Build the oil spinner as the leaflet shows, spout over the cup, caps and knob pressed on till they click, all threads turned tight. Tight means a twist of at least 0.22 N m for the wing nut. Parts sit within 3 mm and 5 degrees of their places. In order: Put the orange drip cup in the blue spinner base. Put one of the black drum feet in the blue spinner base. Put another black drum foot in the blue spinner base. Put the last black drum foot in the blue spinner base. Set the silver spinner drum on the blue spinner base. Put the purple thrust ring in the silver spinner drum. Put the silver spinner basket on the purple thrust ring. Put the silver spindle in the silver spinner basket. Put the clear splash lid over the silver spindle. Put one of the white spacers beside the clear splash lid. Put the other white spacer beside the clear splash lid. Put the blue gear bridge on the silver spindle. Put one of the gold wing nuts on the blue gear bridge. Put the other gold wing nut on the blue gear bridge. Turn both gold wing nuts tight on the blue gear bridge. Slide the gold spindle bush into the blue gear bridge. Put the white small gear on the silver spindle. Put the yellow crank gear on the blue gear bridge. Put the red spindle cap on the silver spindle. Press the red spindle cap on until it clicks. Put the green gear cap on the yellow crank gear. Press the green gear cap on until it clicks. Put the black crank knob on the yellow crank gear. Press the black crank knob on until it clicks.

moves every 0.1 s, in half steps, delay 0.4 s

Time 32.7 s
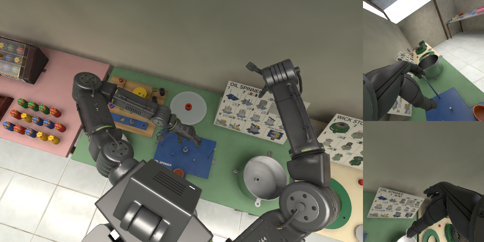C569 R581658341500600500571500570080t513490603i518589604m503590605r489590602l476588586e572618248 L518740318514596476402517512063t513499604i520423605m505423605r492467555l482467550e420680347

L489472538509474504500
hold
hold
hold
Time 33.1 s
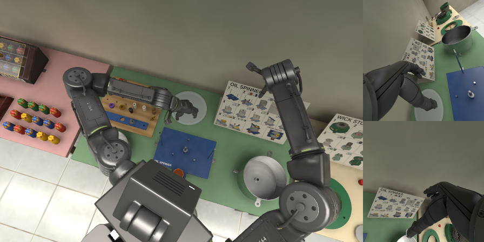C569 R581658341500600500571500570080t513490603i518589604m503590605r489590602l476588586e572618248 L514729346501600497405500469063t513499604i520423605m505423605r492467555l482467550e417672346

hold
hold
Le502510499
Le501518497
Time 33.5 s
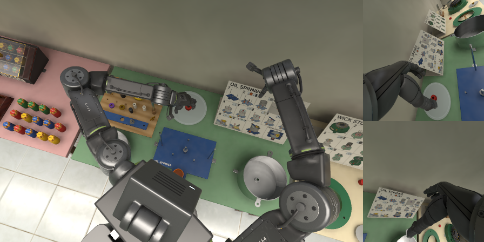C569 R581658341500600500571500570080t513490603i518589604m503590605r489590602l476588586e572618248 L513726349500600499408500462063t513499604i520423605m505423605r492467555l482467550e416672346

Le498524496
Le498526496
Le500530496
Le500532496
Le502534495
